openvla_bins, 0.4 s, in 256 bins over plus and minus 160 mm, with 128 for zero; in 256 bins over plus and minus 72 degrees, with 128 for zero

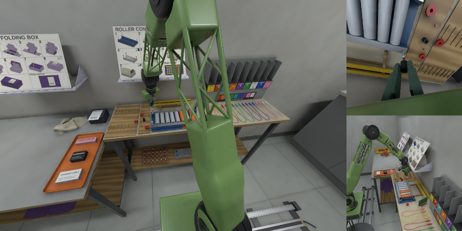R -162 -78 861, -11 65 76, -79 41 -46, 16. Base. Camera 627, 0 -75 -66

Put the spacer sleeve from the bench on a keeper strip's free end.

128 142 140 129 128 128 22 128 128 128
